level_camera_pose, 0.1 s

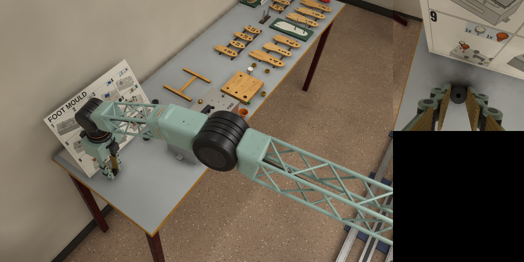R -333 1160 712, 0 100 0, 47 0 88, 30. Base. Camera 1187, 0 79 62, 100 -1 0
R417790428500600500547500588030 B500500500

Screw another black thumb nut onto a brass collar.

R417788428500600500546500589021
